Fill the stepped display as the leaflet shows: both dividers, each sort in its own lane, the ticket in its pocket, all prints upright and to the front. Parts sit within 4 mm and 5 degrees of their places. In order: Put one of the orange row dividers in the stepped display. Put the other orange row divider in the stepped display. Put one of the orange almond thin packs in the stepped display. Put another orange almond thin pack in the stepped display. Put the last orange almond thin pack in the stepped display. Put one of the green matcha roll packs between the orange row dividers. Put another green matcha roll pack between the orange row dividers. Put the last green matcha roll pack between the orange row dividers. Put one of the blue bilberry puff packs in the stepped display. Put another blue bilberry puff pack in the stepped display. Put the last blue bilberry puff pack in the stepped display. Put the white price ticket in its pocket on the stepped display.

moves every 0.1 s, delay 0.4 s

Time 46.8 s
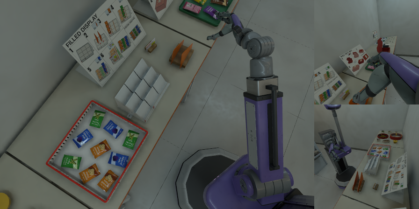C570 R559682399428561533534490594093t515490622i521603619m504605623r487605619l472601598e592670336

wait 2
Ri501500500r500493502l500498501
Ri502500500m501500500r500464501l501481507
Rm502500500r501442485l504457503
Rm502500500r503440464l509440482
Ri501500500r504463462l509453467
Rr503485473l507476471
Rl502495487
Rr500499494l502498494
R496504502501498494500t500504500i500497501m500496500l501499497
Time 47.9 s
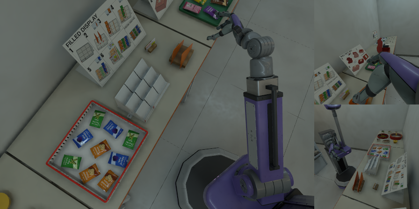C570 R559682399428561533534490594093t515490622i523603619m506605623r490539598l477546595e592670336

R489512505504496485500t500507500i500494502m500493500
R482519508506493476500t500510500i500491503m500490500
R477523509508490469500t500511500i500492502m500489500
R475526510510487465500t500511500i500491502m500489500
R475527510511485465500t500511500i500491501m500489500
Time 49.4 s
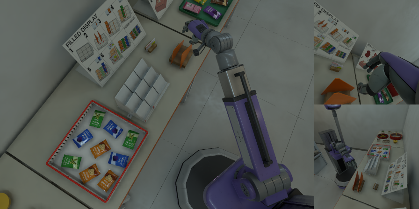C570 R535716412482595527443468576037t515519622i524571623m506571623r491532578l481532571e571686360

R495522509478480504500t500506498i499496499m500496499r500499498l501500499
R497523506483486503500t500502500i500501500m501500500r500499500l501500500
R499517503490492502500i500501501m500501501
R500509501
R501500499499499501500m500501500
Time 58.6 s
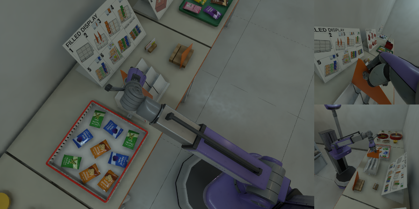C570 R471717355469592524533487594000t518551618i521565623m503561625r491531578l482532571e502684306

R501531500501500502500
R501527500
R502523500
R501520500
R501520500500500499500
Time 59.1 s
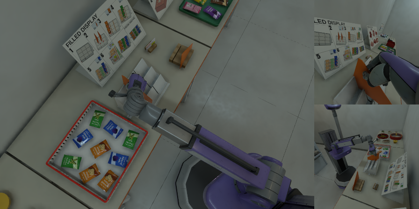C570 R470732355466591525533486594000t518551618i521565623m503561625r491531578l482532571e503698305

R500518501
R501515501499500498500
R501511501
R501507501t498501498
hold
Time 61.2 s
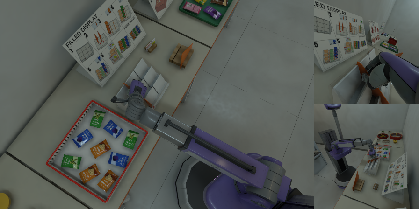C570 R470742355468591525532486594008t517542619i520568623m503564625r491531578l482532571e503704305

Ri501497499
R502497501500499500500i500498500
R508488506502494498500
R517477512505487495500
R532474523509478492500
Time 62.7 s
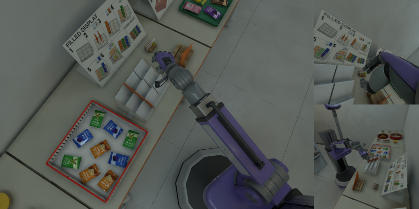C570 R506724383476592529462463585024t515528621i523567623m506567623r491531578l482532571e547696327

R539503535483476497500
R532505529481477499500
R527507524480479500500
R522510521479480500500
R519512518479480501500
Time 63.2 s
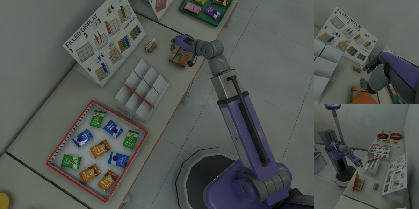C570 R528725400478597508430478568024t515528621i523567623m506567623r491531578l482532571e569690358

R513517513483484501500
R508519507488489501500
R502514502493495500500
hold
hold
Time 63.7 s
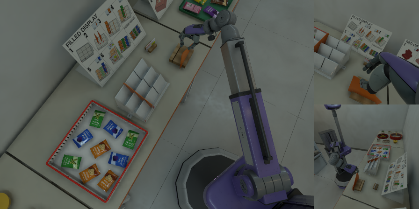C570 R539730409480593470411495545024t515528621i523567623m506567623r491531578l482532571e580692391

hold
hold
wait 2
R500500498
hold
hold
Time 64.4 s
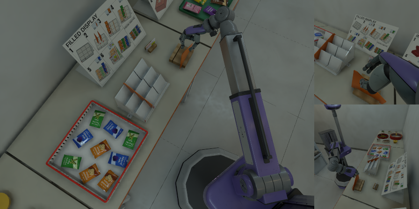C570 R539734410481591463409498541024t515528621i523567623m506567623r491531578l482532571e580696396

hold
R501509499501499500500
R501519498
R501523498
R501519499
R501515500
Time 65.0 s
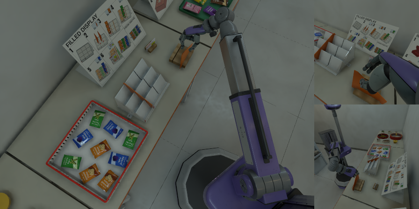C570 R539735409482591463409498541024t515528621i523567623m506567623r491531578l482532571e580697395

R501512500
R501507499
hold
hold
hold
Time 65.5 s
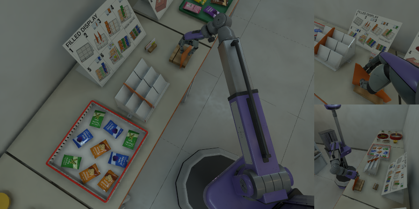C570 R539745409482591464409498540024t515528621i523567623m506567623r491531578l482532571e580705395

Rt501508501i498497500m498497501
Rt501512499
Rt502513498i499497500m498496501
Rt502514496i500497500m500496500
Rt502512496i500497499m500495499
Ri500495499m500495499
Rt501507497i500497499m500496499
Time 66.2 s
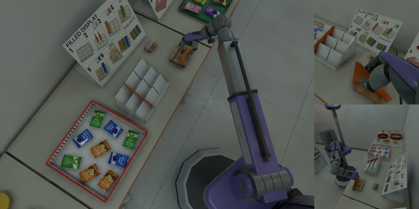C570 R539745409482591464409498540013t516537621i521565623m504565624r491531578l482532571e580705395

Rt501510496m500495499
Rt502513494m501494498
Rt502514493
Rt502515492m501493497
Rt501515491
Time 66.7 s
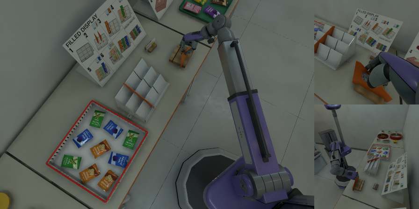C570 R539745409482591464408498540000t518548618i522562622m504561624r491531578l482532571e580705395

hold
R500496499
R500491500
R501485500
R501480499
R499475497503502500500
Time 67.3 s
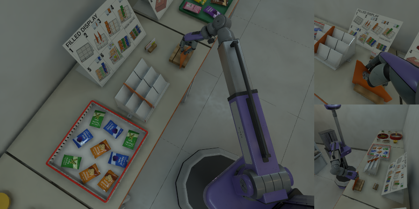C570 R539745409482591464408498540000t518550618i522564623m504562624r491531578l482532571e580705395

R496471495508507500500
R492470490515514499500t498500500
R487472485520520499500m500494498
R480474480524524499500t497500500m500495498
R475475477525526499500
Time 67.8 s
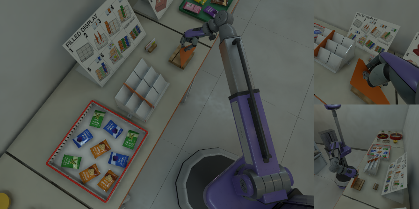C570 R539736409481593468410496543000t518551617i522565623m505561624r491531578l482532571e580697391

R469473473524528501500t498505497
R463470470521529504500t498507496
R458469468515529507500
R456470469508527509500
R455473471501526510500
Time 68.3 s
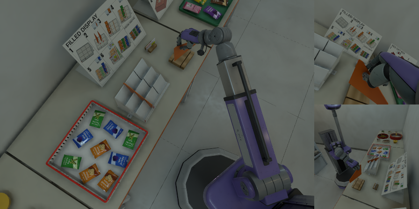C570 R528723401479597511432477570000t517548619i522563622m504559623r491531578l482532571e569689357

R455475472496526512500
R453478472491528513500
R452481472488531514500
R452488474486533513500
R455496476485534512500
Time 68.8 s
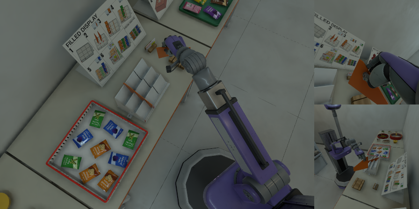C570 R507710388477592532475463589000t516548618i522563622m504560624r491531578l482532571e544684330

R463506481485531510500
R475514487488525507500
R487515494492515504500
R496509498496507502500
hold
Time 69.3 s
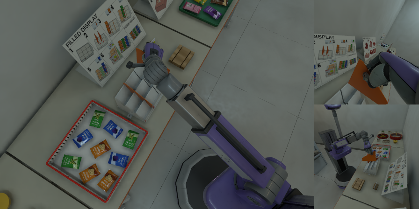C570 R485706375472593525532484594000t516548618i522563623m504560624r491531578l482532571e512675322

R502499500499500500500
hold
hold
hold
hold
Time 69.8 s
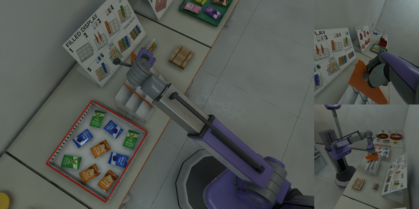C570 R481710374472593523545492589000t516548618i522563622m504560624r491531578l482532571e505676323

R502498500
hold
R503499501
hold
R502499500
hold
R501500499501499498500
R500502499502498495500
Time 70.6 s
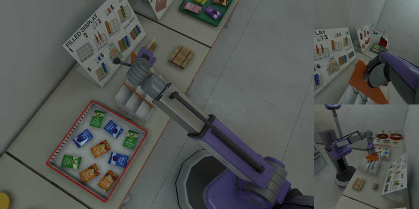C570 R481710374472593522545492589000t516548618i522563622m504560624r491531578l482532571e505676323

R500503499503498493500
R500504499504498492500
R500505499503498494500
R500505500
R501505500501499499500
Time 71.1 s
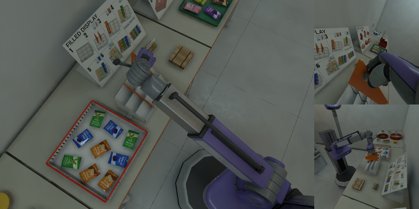C570 R481710374476594524543489590000t516548618i522563622m504560624r491531578l482532571e504677322

R502505500
R502505500500500500500
R502505500
R501504500
hold
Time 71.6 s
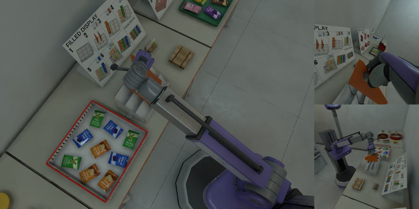C570 R481713374482595527539482590000t516548618i522563622m504560624r491531578l482532571e502681321

hold
hold
R502508500
R502518500501500501500
R501527500501500502500
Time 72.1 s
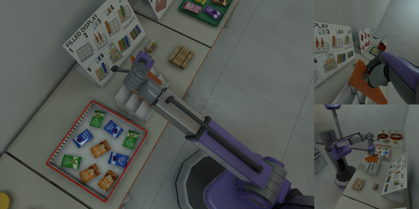C570 R481716374482595526540483590000t516548618i522563622m504560624r491531578l482532571e502682321

R501530500501500503500
R501532500501500502500
R502531500501500502500
R502527500
R502523500
R501520500
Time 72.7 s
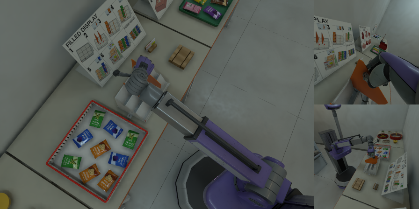C570 R481726374479594528540482590000t516548618i522563622m504560624r491531578l482532571e504694320

R501520501500500499500
R500517501499500499500
R500514500499500498500
R501510500
R501506500499500499500
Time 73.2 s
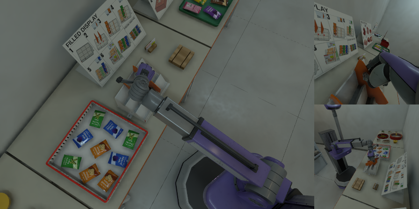C570 R481739374478593528540482590000t516548618i522563622m504560624r491531578l482532571e504704320

hold
R501500500
hold
hold
Rt499502499i500498499m500498499
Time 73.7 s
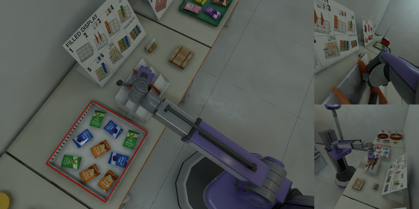C570 R480745374480594527540482590000t516548618i522563622m504560624r491531578l482532571e503708320

Rt500499500i500499500m500501500
Ri500501500
hold
R502493500t500499500i500501500m500501500
R502486500i500502500m500501500
R501476500t500495500i500505500m500505499
R501471500t499487502i501507500m501506499
R501478500t499486503
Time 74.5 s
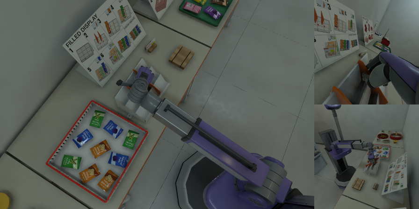C570 R480745374481594527540483590002t516546618i522564623m504562624r491531578l482532571e503707320

Rt499488503i501502501m501502500
Ri501499500m501500500
Rt500496501i501497500
hold
R502490493501495500500t500495500i500502500m500503500
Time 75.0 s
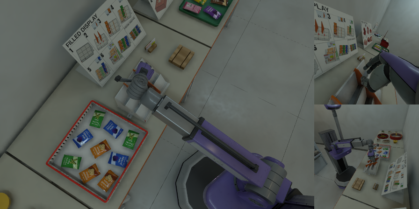C570 R480736374481594527540483590022t515532621i523572623m505568623r491531578l482532571e503699321

R502475482502486500500t500492500i500506500m500506500
R499470469502479497500t500490500i500509500m500509500
R492477461500475490500t500489500i500510500m500510500
R486489460498476483500t500489500i500511500m500511500
R482496461495480477500t500489500i500511500m500511500
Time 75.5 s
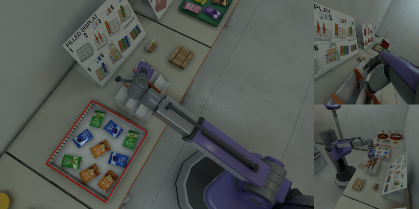C570 R480732371479594526533482592031t515525622i524572623m506570623r491531578l482532571e506697318

R485499470495486480500t500491500i500508500m500509500
R492499484497493488500
Ri500501500
hold
hold
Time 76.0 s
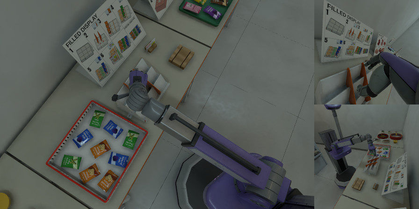C570 R474726353497598517494482598064t515509622i524588623m506587623r491531578l482532571e503689306

R501500500
B497505500
B492513500
B487522500
B482529500
B478537499
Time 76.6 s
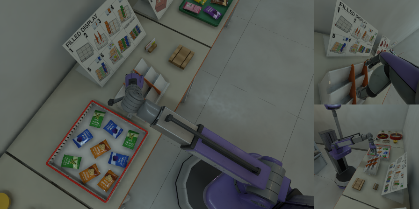C570 R474726351500599516492484598068t515506622i524589623m506589623r491531578l482532571e501689305

B474543499
B471549500
B469551500
B468552499
B468552499
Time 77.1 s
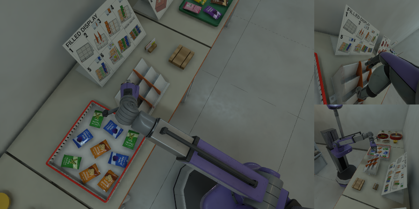C570 R468726336500599516492484598068t515506622i524589623m506589623r491531578l482532571e494689287

B470549500
B472547500
B475542500
B479535500
B484526500
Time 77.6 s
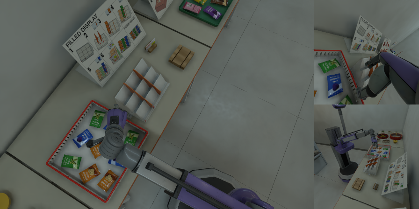C570 R456727307501599516492484598068t515506622i524589623m506589623r491531578l482532571e483689258

B489518500
hold
hold
hold
hold
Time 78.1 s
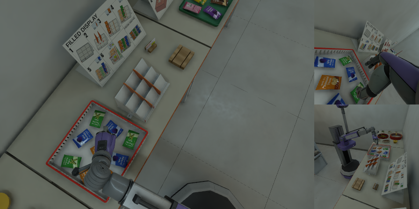C570 R448726287500599517492484598068t515506622i524589623m506589623r491531578l482532571e476689240

hold
hold
hold
R500504490501495504500
R499509479503489508500
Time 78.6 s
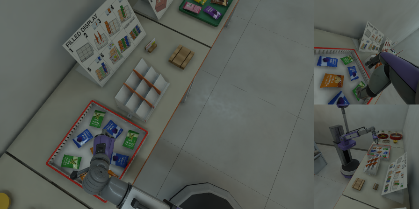C570 R448727286500599516492484598068t515506622i524589623m506589623r491531578l482532571e475689240

R498515468504482512500
R496519462504476513500
R494523455504471506500
R493527451504469495500
R494527454505471483500
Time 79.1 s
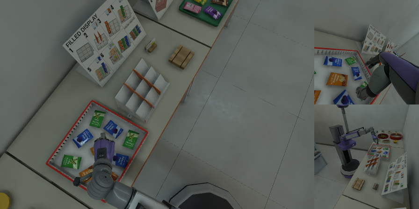C570 R447730279490598519481479596068t515506622i524589623m506589623r491531578l482532571e483694233

R495526461505476473500
R496524468505480467500
R497523474505484466500
R499524483504488473500
R499523491503493482500
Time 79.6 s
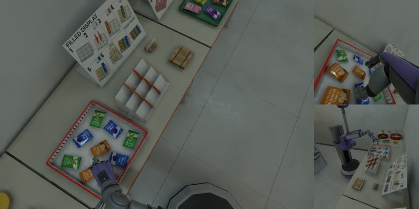C570 R444743258495598521437480575068t515506622i524589623m506589623r491531578l482532571e490705220

R500515497501497491500
R501506499500499497500
hold
hold
hold
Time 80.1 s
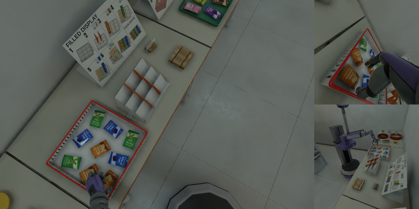C570 R444754250528591530422504562068t515506622i524589623m506589623r491531578l482532571e477709214

hold
hold
R500499500
hold
R500499500
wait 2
R496502505502498503500
R492505510505496506500
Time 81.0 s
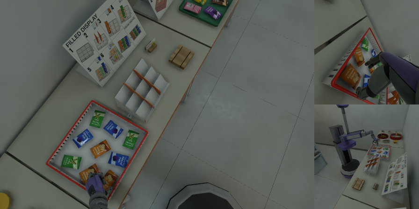C570 R443754250528591529421505562068t515506622i524589623m506589623r491531578l482532571e477709214

R487511514507494510500
R486515516508493511500
R489518513507495509500
R494519507504497505500
R498517502
R501511502
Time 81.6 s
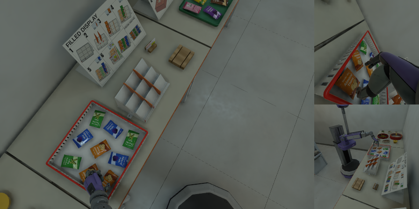C570 R438758255517591538418492556068t515506622i524589623m506589623r491531578l482532571e479716216

R502505504
R501501507
R501500509
R501499511
R501499511
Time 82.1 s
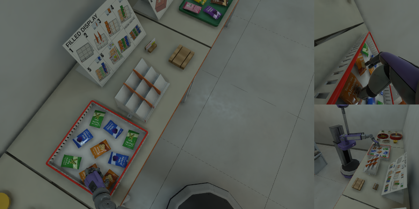C570 R436765258512590542417486554068t515506622i524589623m506589623r491531578l482532571e480723217

R501499510
R501499509
R501499510
R501499510
R502499510
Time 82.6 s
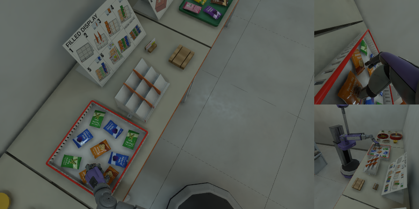C570 R436765262512590541417486554068t515506622i524589623m506589623r491531578l482532571e479723221

hold
R501498503t501500500
R500492500
R502487499
R508485494497502496500
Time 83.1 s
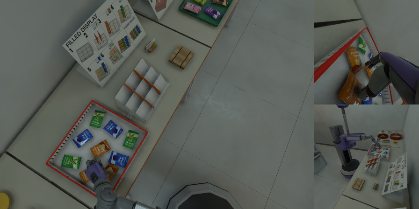C570 R436765267512590541417486554068t515506622i524589623m506589623r491531578l482532571e479723225

R515487489494505492500t499500500
R518487485492506489500
R519488485492506489500
R513492490495504492500
hold
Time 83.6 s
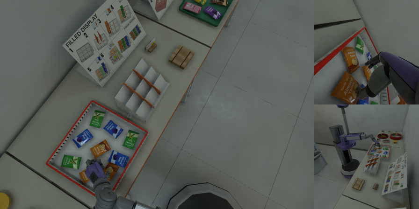C570 R439760264517591538418492556068t516506622i524589623m506589623r491531578l482532571e479717224

hold
R501499500499500500500
hold
hold
hold
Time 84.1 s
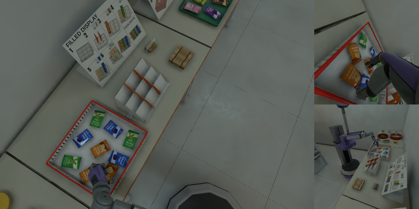C570 R444757260529591530421505561068t515506622i524589623m506589623r491531578l482532571e478712222

R501507501500495500500t500502500i500498500m500498500
R501515501500491501500t500505500i500499500l501500500
R502521501500492501500t501514499i500495500m500493499r500499497l501500497
R502521500t500501500i500498500m500499500r500500499l501500500
R501519500500499500500t500496500i500501500
R501515500i500502500r500501501
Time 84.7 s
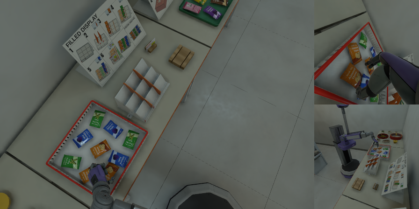C570 R444759260527591531418505558066t515507622i524588623m506588623r491531578l482532571e479714223

R501508500
R501503500
hold
R501500500
hold
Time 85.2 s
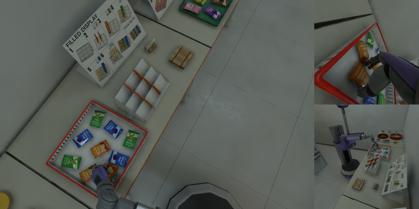C570 R444768260525591532416505553063t515509622i524587623m506586623r491531578l482532570e481721223

Rt502514500i498500500m498490500
Rt503522499i498494500m497492501
Rt503520499i498486500m498492501
Rt501512499m500492500
Ri499491500m500491500
Rt500502500i499494500m500490499
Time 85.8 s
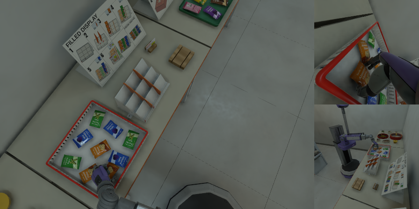C570 R444768260525591532416504553049t517519622i522586623m504580623r491532578l482532570e481721223

Ri499493499m500492499
hold
Rt500501500
Ri500498500
hold
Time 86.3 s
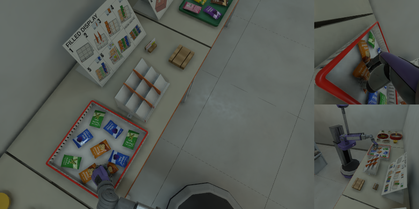C570 R444769260525591532416505553027t518529622i520572623m504568623r491532578l482532570e481721223

hold
hold
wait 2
R501494500
R501487501500500501500
R502476504500502506500
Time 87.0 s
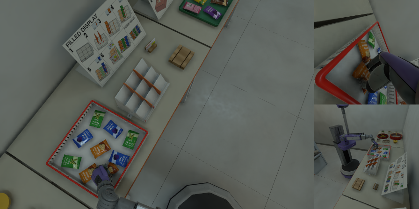C570 R444769260525591532416505553025t518528622i520569623m504566623r491532578l482532570e481721223

R504466511499505513500
R508460523497511523500
R510458536496515531500
R513458548495519535500
R514458556496522534500
R514458562496524529500
